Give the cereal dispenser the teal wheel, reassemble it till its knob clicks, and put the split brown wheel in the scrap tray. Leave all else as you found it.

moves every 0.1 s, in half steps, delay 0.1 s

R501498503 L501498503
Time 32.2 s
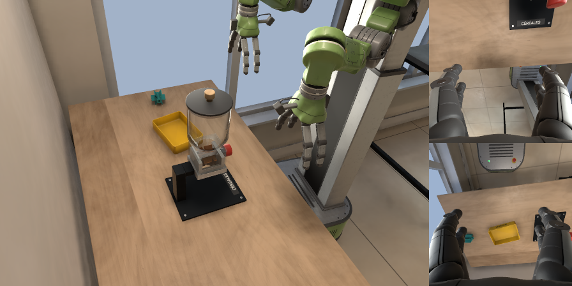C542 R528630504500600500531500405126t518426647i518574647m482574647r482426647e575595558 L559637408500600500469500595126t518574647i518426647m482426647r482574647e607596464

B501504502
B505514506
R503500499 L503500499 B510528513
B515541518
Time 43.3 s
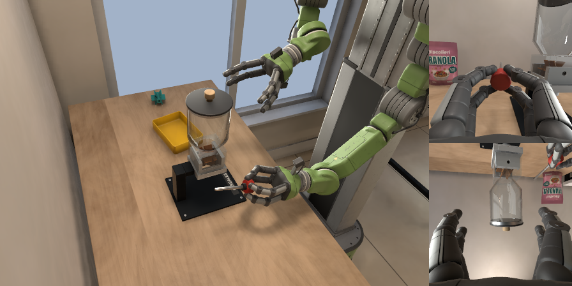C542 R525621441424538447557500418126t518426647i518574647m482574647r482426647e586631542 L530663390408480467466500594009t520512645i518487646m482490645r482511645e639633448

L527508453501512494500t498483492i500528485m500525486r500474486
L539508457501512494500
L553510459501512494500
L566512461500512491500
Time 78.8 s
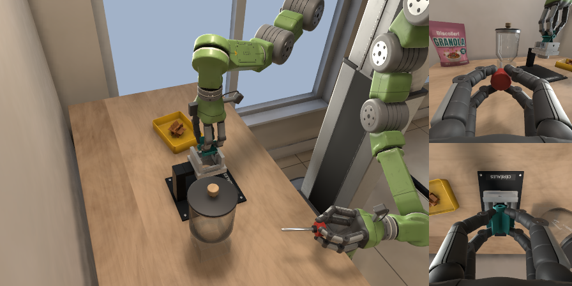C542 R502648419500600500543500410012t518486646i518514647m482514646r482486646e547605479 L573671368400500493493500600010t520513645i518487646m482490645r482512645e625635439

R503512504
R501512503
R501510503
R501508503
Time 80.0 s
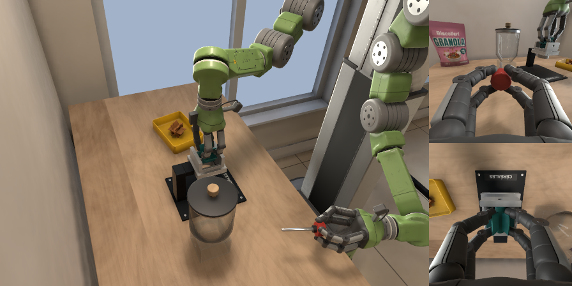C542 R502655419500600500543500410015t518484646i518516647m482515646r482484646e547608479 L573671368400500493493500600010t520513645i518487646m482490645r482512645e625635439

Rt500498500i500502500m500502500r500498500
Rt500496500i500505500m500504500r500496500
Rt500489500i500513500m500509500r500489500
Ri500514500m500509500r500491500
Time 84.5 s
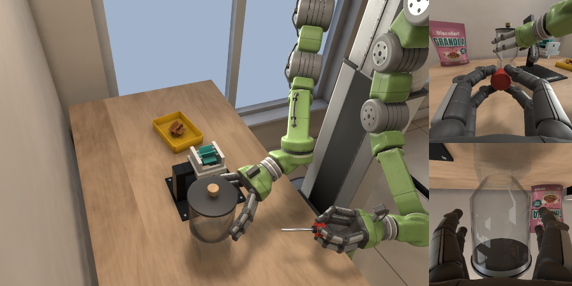C542 R508664372422537449555500416124t518430647i518570647m482570647r482430647e573622478 L573671368400500493493500600010t520513645i518487646m482490645r482512645e625635440

R494500499t500510499i500490499m500490499r500511499
Rt500508499i500490499m500490499r500511499
Rt500506500i500490500m500489500r500511500
Rt500498501i500497501m500496501r500504501
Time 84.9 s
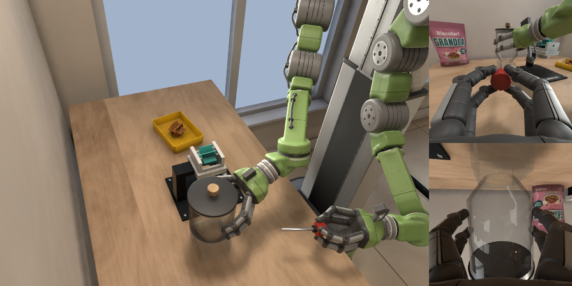C542 R507664372423537449555500417104t518440646i518560646m482560646r482440646e572621477 L573671368400500493493500600010t520513645i518487646m482490645r482512645e625635440

Rt500502502i500489502m500488502r500512502
R503498504500500500500t500509503i500480502m500480502r500522502
Rt500512503i500478502m500478502r500525502
R501498503t500512502
Ri500480501m500480501
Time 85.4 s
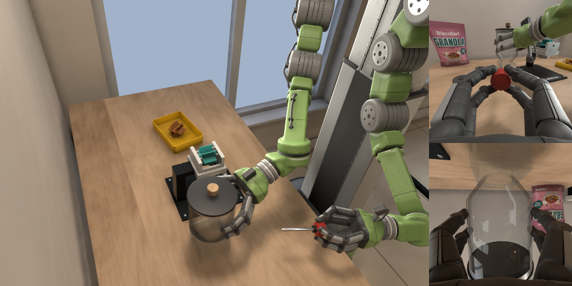C542 R507664372423537449555500417103t518439648i518558647m482558647r482440647e572621477 L573671368400500493493500600010t520513645i518487646m482490645r482512645e625635440

Rt500511501r500525501
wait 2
R503488504
R503474504
R502450505
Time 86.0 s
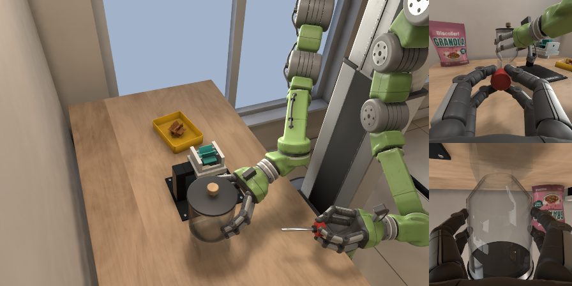C542 R507662372423538449555500417103t518439648i518558647m482558647r482440647e572622478 L573671368400500493493500600010t520513645i518487646m482490645r482512645e625635439

R500434513
R500414527497500501500
R501402538
R501394547496500500500
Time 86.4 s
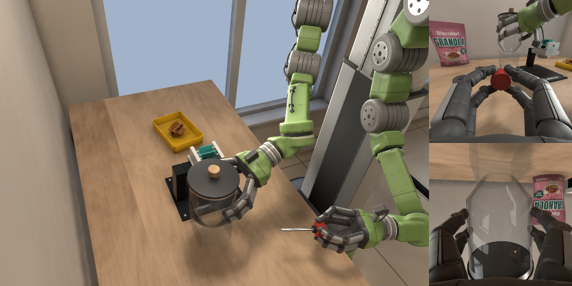C542 R507649375423537448555500417103t518439648i518558647m482558647r482440647e573624482 L573671368400500493493500600010t520513645i518487646m482490645r482512645e625635440

R500396554
R501400561496500498500
R500402564
R494410575497500501500
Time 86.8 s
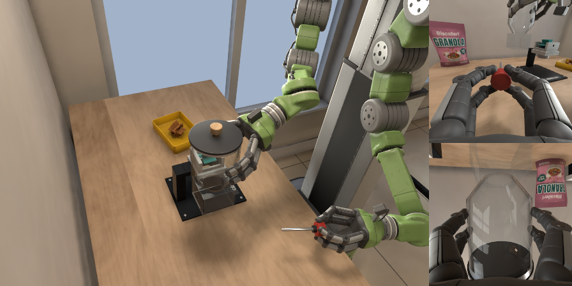C542 R508626388424537447556497417103t518439648i518558647m482558647r482440647e574627492 L573671368400500493493500600010t520513645i518487646m482490645r482512645e625635439

R492422585499498502500
R488446597
R485464604504500502500
R483488599504500502500
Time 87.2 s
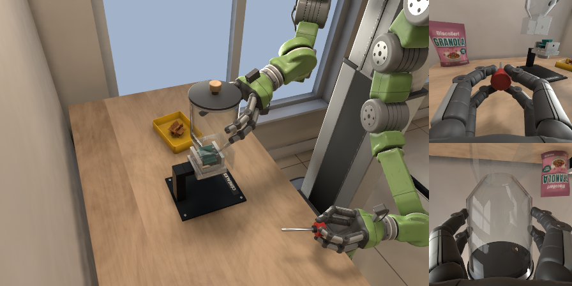C542 R506614406425537446558498418103t518439648i518558647m482558647r482440647e575629504 L573671368400500493493500600010t520513645i518487646m482490645r482512645e625635439

R485502584504500502500
R490518557
R495522533501502503500
R499526515t500510501r500526501
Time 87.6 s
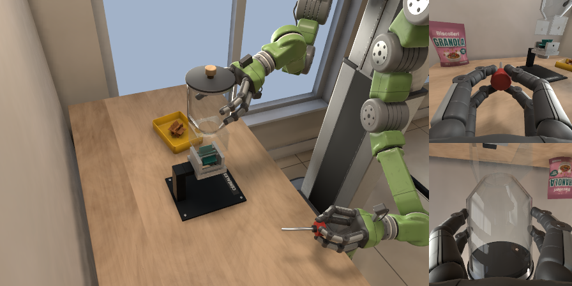C542 R503617419424538446558500418103t518439648i518558647m482558647r482440647e577632514 L573671368400500493493500600010t520513645i518487646m482490645r482512645e625635439

R501524507
R501514503
hold
hold
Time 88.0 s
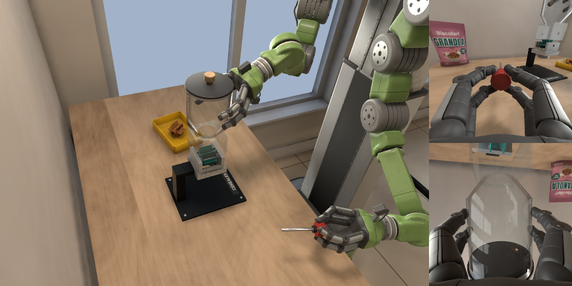C542 R503621419424537447557500418103t518439648i518558647m482558647r482440647e578633516 L573671368400500493493500600010t520513645i518487646m482490645r482512645e625635439

hold
R503500504
R504504502
R504508502
R503508504
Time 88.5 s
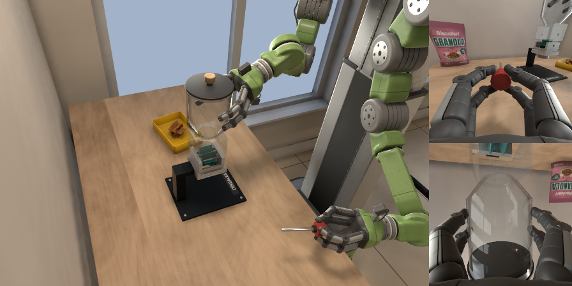C542 R503622419424537447557500418103t518439648i518558647m482558647r482440647e578633516 L573671368400500493493500600010t520513645i518487646m482490645r482512645e625635439

R503510504
R503510504
R501510503
R501508503
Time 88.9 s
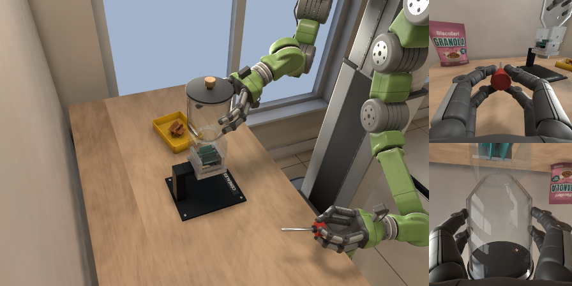C542 R503625419424537447557500418103t518439648i518558647m482558647r482440647e579633517 L573671368400500493493500600010t520513645i518487646m482490645r482512645e625635439

R501508503
R503510504
R503510504
R503508504
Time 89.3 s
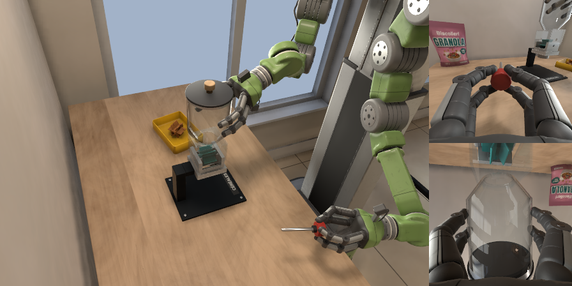C542 R503627419424538447557500418103t518439648i518558647m482558647r482440647e579634518 L573671368400500493493500600010t520513645i518487646m482490645r482512645e625635439

R501508503
R501510503
R501510503
R503508504
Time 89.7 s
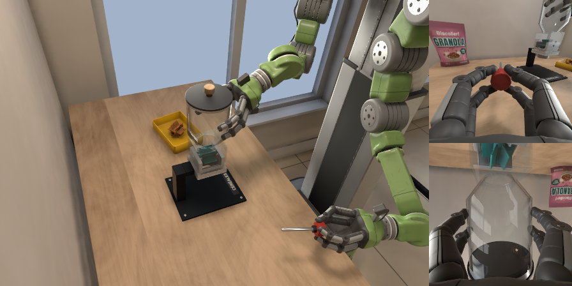C542 R503630419424537447557500418103t518439648i518558647m482558647r482440647e580634518 L573671368400500493493500600010t520513645i518487646m482490645r482512645e625635439

R503508504
R503510504
R501510503
R501510503t500507501i500486501m500485501r500519502
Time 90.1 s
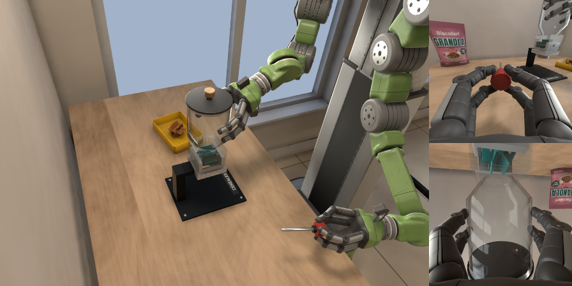C542 R503632419424537447557500418103t518439648i518558647m482558647r482440647e580634519 L573671368400500493493500600010t520513645i518487646m482490645r482512645e625635439

Rt500502501i500496501m500496501r500505501
Rt500499500i500501500m500501500r500499500
R501502503501500498500t500499500i500501500m500501500r500499500
Rt500498500i500502500m500502500r500499500
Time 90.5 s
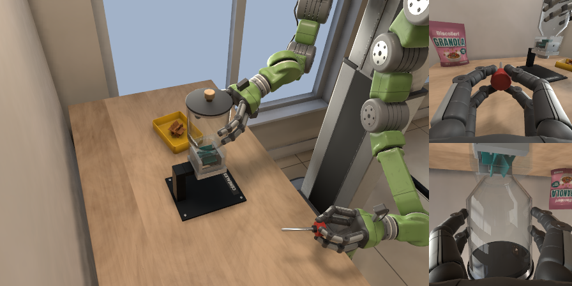C542 R503633419424537447557500418106t518437648i518560647m482560647r482438646e580635519 L573671368400500493493500600010t520513645i518487646m482490645r482512645e625635439

Rt500498500i500502500m500502500r500498500
Rt500495500i500506500m500507500r500494500
Rt500490499i500512500m500512500r500489500
hold
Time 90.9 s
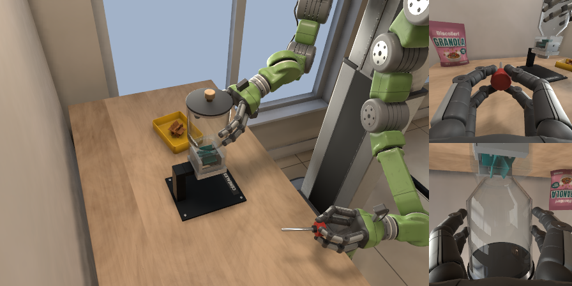C542 R503633419424538447557500418120t518431647i518567647m482568647r482431646e580635519 L573671368400500493493500600010t520513645i518487646m482490645r482512645e625635439

Ri500506499
Rm500502500
Ri500501500
Ri500501500
hold
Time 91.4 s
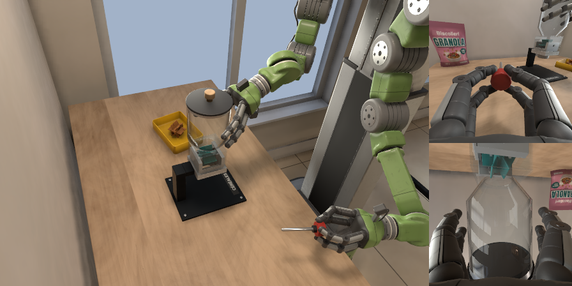C542 R503633419424538447557500418126t518426647i518574647m482574647r482426646e580635519 L573671368400500493493500600010t520513645i518487646m482490645r482512645e625635439

hold
R509494509 L488496505499498502500
R518490513 L475494510498496504500
R532482525 L452490516498494508500
R545474535 L430486521497490510500
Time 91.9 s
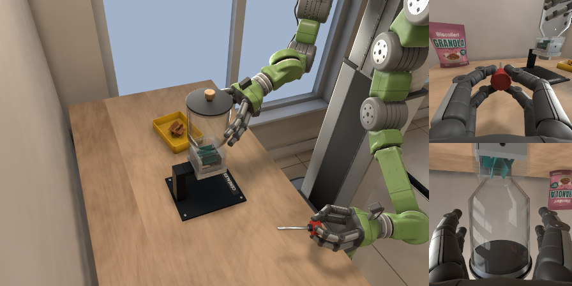C542 R506632421424538447557500418126t518426647i518574647m482574647r482426646e581635521 L569671369400498491491500600010t520513645i518487646m482490645r482512645e625635441

R555470547 L412484530498486513500t498481490i500530484m500527485r500472484
R559468556 L405482534497484514500t498478489i500533481m500530482r500468482
R562464564 L406482537497484514500t498476486i500536477m500533478r500465478
R565462567 L414482536496484513500t498475486i500538476m500535477r500464477
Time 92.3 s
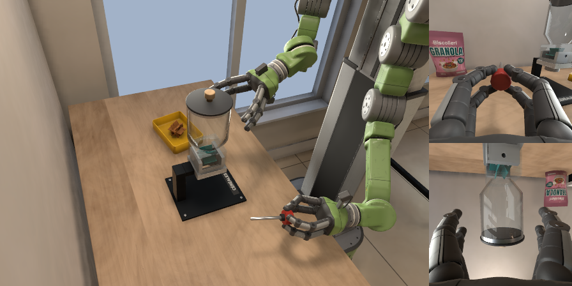C542 R519625432424538447557500418126t518426647i518574647m482574647r482426646e585634533 L548667375403488481481501598009t520512645i518487646m482490645r482512645e629634449

R557466561499500502500 L423482538497486512500
R546472552 L431484540497486510500
R532480536 L444486542500486509500
R521488521 L456486545501486507500
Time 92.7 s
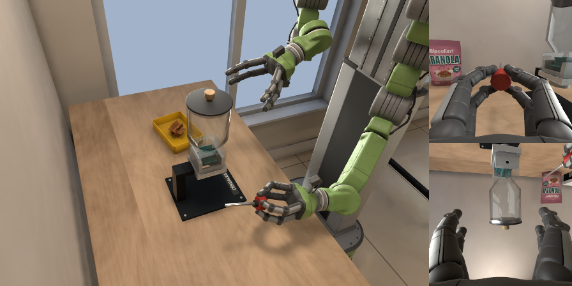C542 R528619442424537446558500418126t518426647i518574647m482574647r482426646e586632542 L535664381406481473472501596009t520512645i518487646m482490645r482512645e633634449

R509494509 L473490551500488504500
L486492556500488504500t498477488i500535479m500531481r500467480
L501494556501488503500t498483492i500527486m500524487r500474486
L513494560501490503500
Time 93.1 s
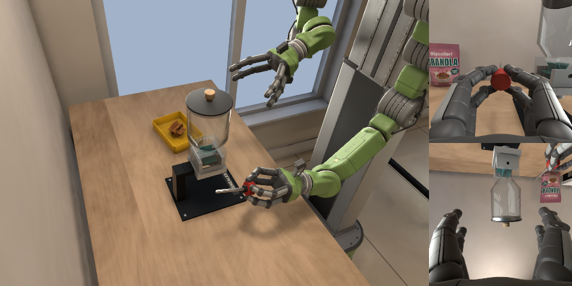C542 R529618444424537447558500418126t518426647i518574647m482574647r482426646e585631545 L530662392409478464463500593009t520512645i518487646m482490645r482512645e640633448

L526494566502492501500
L534494568502492501500
L539494566503494499500t498481490i500529484m500526485r500472484
R502500501 L543496563504496495500t498478488i500533481m500530482r500468481
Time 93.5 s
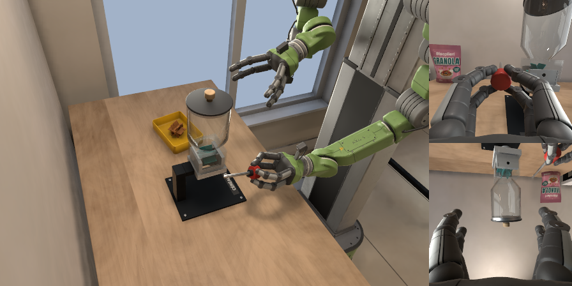C542 R530618444424537447557500418126t518426647i518574647m482574647r482426646e585631545 L537661407412479458457498591010t520513645i518487646m482490645r482512645e654630442

L540496560504498493500t498476486i500536477m500533479r500465478
L535496555502498492500t498475486i500538476m500534478r500464477
L527496553502500492500
L520498554503502490500
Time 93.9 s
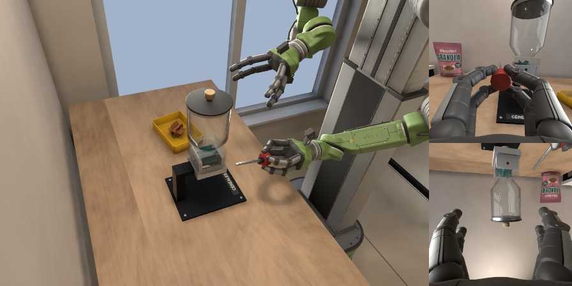C542 R530618444424537447557500418126t518426647i518574647m482574647r482426646e585631545 L544660418411485457456499590009t520512645i518487646m482490645r482512645e660626427

L512500557503502488500
L504500560503502488500
L492500561504504487500
L481500557504504487500
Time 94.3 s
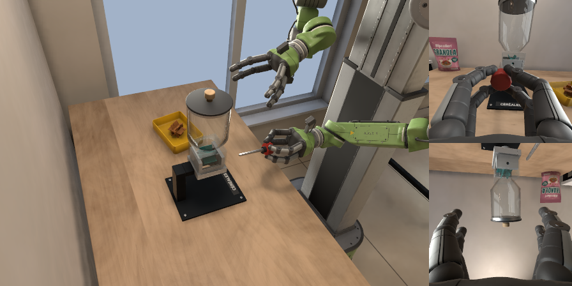C542 R530618444424537447557500418126t518426647i518574647m482574647r482426646e585631545 L545661430409494458458500591009t520512645i518487646m482490645r482512645e653625415

L468500538504504491500
L460500518503502495500
L463500502t498478488i500534479m500531481r500467480
L473498496501502498500t498475486i500537476m500534478r500464477
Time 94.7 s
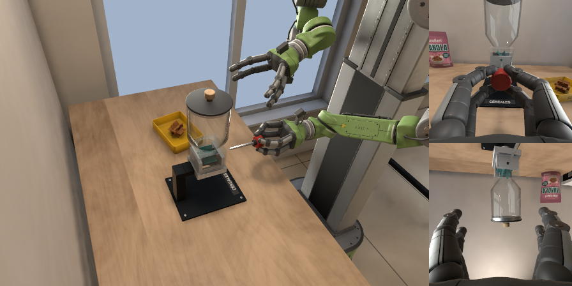C542 R530618444424537447557500418126t518426647i518574647m482574647r482426646e585631545 L538661435409500459459500591009t520512645i518487646m482490645r482512645e650626419

hold
Lt498480490i500531483m500528484r500471483
L500500500t498483492i500527486m500524487r500474486
hold
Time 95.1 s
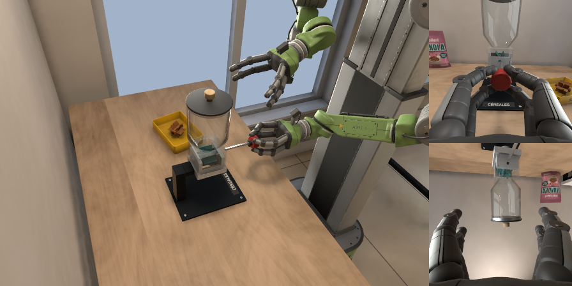C542 R530618444424537447557500418126t518426647i518574647m482574647r482426646e585631545 L536661434408500460460500592010t520513645i518487646m482490645r482512645e650627421

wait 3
L502498501
R501500498
L502500501
L502500501
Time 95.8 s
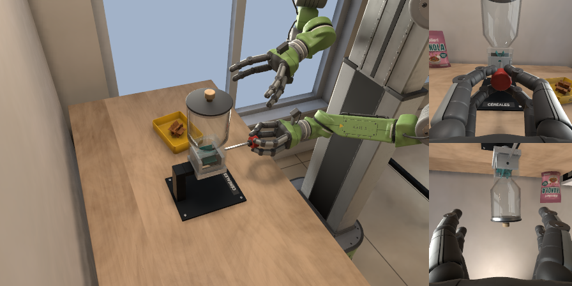C542 R530619444424537447557500418126t518426647i518574647m482574647r482426646e585631545 L536661434408500460460500592010t520513645i518487646m482490645r482512645e651626420

hold
hold
L494500495499500502500
L487502489
L481502489
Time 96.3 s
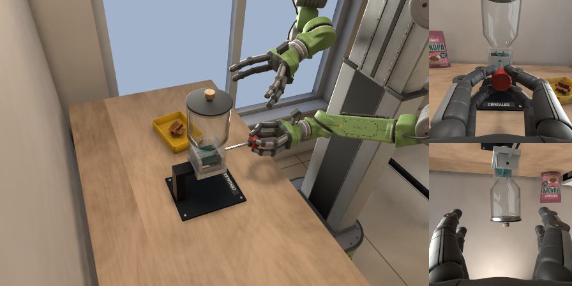C542 R530619444424537447557500418126t518426647i518574647m482574647r482426646e585631545 L536661434408500460460500592010t520513645i518487646m482490645r482512645e651627421

L477500489
L468500484
L458500482
L443498476t498481490i500529484m500526485r500472484
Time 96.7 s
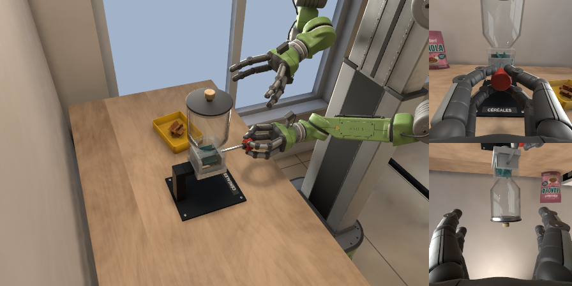C542 R530619444424537447557500418126t518426647i518574647m482574647r482426646e585631545 L531661431408499460460500592010t520513645i518487646m482490645r482512645e650628425

L434498472t498478488i500533481m500530482r500468481
L442498474t498476486i500536477m500533479r500465478
L456500481t498475486i500537476m500534478r500464477
L469500487
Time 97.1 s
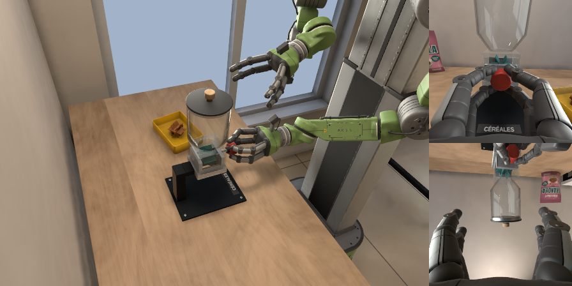C542 R530619444424537447557500418126t518426647i518574647m482574647r482426646e585631545 L518661425408499460460500592009t520512645i518487646m482490645r482512645e643631434

L475500488
L469496487
L462496486
L465498485
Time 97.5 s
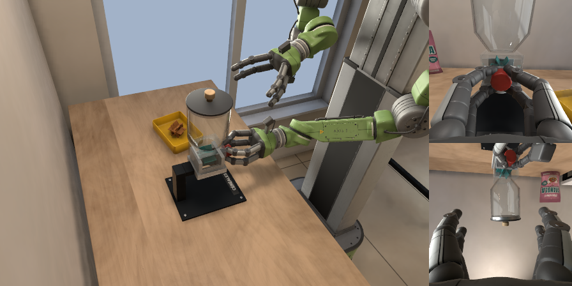C542 R531618445424537447557500418126t518426647i518574647m482574647r482426646e586631545 L516661424408499460460500592008t520512645i518487645m482490644r482512645e641632435

L467498486
L476498490
L485498495
L496498498
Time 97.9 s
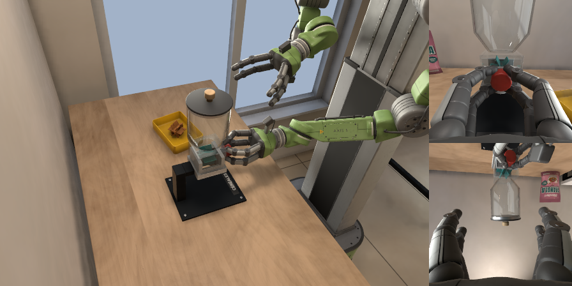C542 R531618445424537447557500418126t518426647i518574647m482574647r482426646e586632544 L516662424408499460460500592008t520512645i518487645m482491644r482511645e641632435

L504498502
L505498503
hold
hold
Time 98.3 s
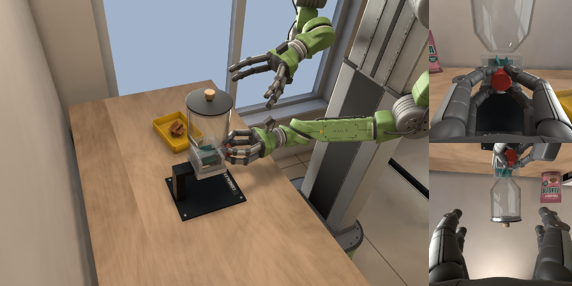C542 R529619444424537447557500418126t518426647i518574647m482574647r482426646e585631544 L516661424408500460460500592008t520512645i518487645m482490644r482511645e642631434

hold
hold
L502498501t498476487i500536478r500465478
L501498503t499486492i500525486m500522487r500476486
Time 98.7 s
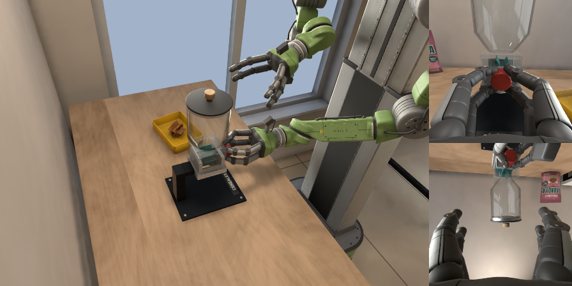C542 R529619444424537447557500418126t518426647i518574647m482574647r482426646e585631545 L516661424408500460460500592008t520512645i518487645m482490644r482511645e642631434

Lt499505500i500501498m500497499r500501498
Lt499519502i500482501m500479502r500519501
Lt499521502i500479501m500476502r500522502
Lt498518501i500478501m500477502r500523502
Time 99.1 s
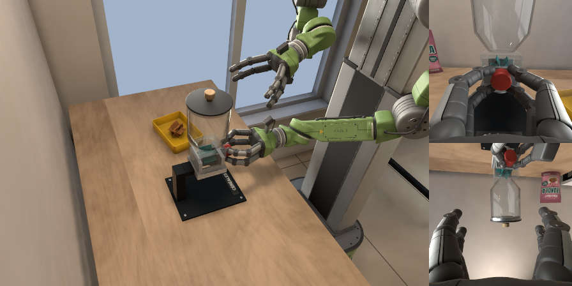C542 R530619444424537447557500418126t518426647i518574647m482574647r482426646e585631545 L516661425408499460460500592037t520528647i518474646m482475646r482525646e642631434

L509500504t499506500i500491501m500491501r500509501
L519500507t499500500i500499500m500499500r500501500
L537500516
R502500501 L551500523i500502500
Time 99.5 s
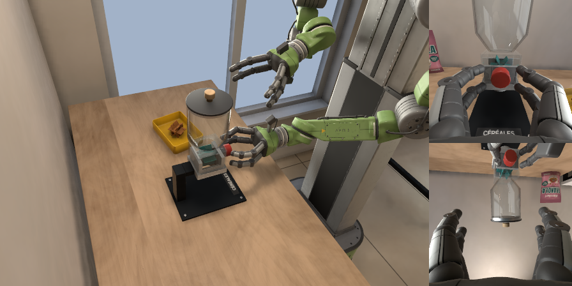C542 R530619444424537447557500418126t518426647i518574647m482574647r482426646e585631545 L520661426408500460460500592051t518533647i518466646m482466647r482534647e645630432

L558498526
L555498525
L542498518
L525500512
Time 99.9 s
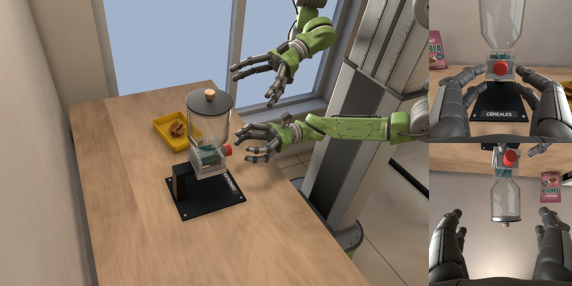C542 R530619444424537447557500418126t518426647i518574647m482574647r482426646e585631545 L531661431408500460460500592050t518533647i518467647m482467647r482533647e650628425

L511500505
hold
hold
hold
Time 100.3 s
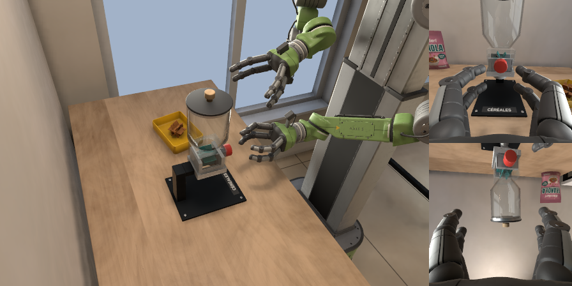C542 R530619444424537447557500418126t518426647i518574647m482574647r482426646e585631545 L532661432408499460460500592050t518533647i518467647m482467647r482533647e650628424

hold
hold
hold
hold
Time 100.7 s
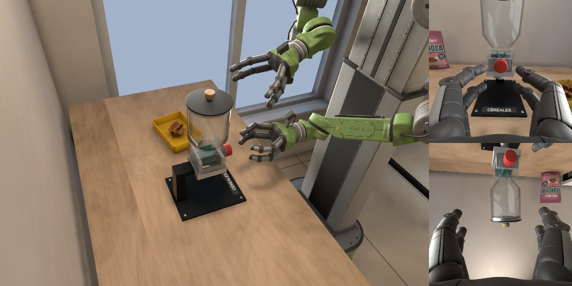C542 R530619444424537447557500418126t518426647i518574647m482574647r482426646e585631545 L532661432408499460460500592050t518533647i518467647m482467647r482533647e650628424

hold
hold
hold
hold
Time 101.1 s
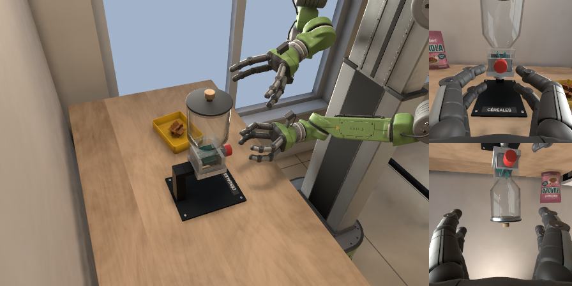C542 R530619444424537447557500418126t518426647i518574647m482574647r482426646e585631545 L532661432408499460460500592050t518533647i518467647m482467647r482533647e650628424

done
